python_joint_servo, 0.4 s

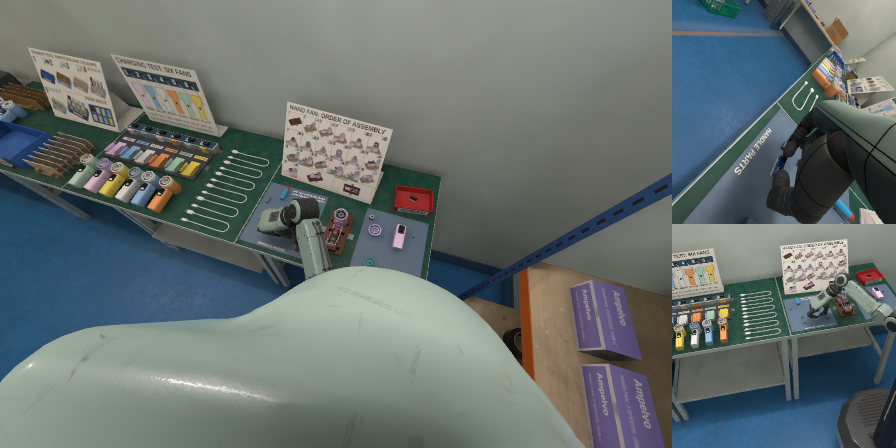R joints -34 5 104 31 -83 -64, 422 356 849, 17 5 -98, -14 99 3, 11, tips 22 34 129, 24 76 131, 8 54 77, -13 50 68. Torso joints 686. Base. Head 19 60. Camera 93 22 1649, 47 16 -87, 32 -95 0
arm.servo_j([-0.585, 0.087, 1.819, 0.533, -1.454, -1.125])
arm.gripper.move(0.011)
arm.move_thumb(0.022, 0.034, 0.129)
arm.move_index(0.024, 0.076, 0.131)
arm.move_middle(0.008, 0.054, 0.077)
arm.move_ring(-0.013, 0.050, 0.068)
torso.move(0.686)
base.move(0.000, 0.000, 0.000)
head.move(0.327, 1.047)

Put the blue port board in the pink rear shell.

arm.servo_j([-0.489, 0.115, 1.818, 0.589, -1.555, -1.140])
arm.gripper.move(0.000)
arm.move_thumb(0.023, 0.040, 0.127)
arm.move_index(0.025, 0.069, 0.128)
arm.move_ring(-0.013, 0.052, 0.067)
head.move(0.324, 1.047)
